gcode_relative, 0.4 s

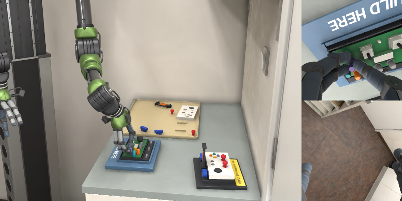R 310 -222 1003, 58 0 -82, 82 0 58, 126, tips 0 -75 146, 12 74 147, -12 74 147. L 514 137 893, 17 14 -98, -29 95 9, 3, tips 0 10 145, 12 -10 147, -12 -10 146. Base. Camera 1600 -653 1534, -73 61 -32, 64 77 0

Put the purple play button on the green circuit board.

T2 G91 G1 X2.9 Y3.3 Z-0.6 A-7.2 B6.2 C-0.4 S0.2
